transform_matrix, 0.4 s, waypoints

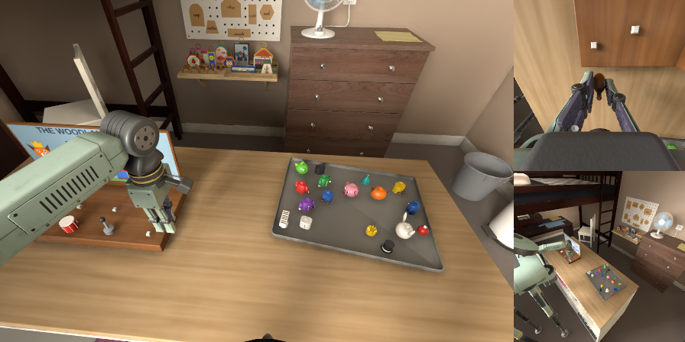R 576 250 875, 0 -1 -100, 100 -2 0, 19. Base. Head 5 42. Camera 239 7 1354, 74 6 -67, 9 -100 0
matrix: 0.023 1.000 -0.002 0.576 1.000 -0.023 -0.014 0.250 -0.014 -0.002 -1.000 0.875; gripper: 0.019
base: 0.000 0.000 0.000
head: 0.086 0.733

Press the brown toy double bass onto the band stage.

matrix: 0.011 1.000 -0.002 0.569 1.000 -0.011 -0.004 0.305 -0.004 -0.002 -1.000 0.864; gripper: 0.010
head: 0.087 0.733
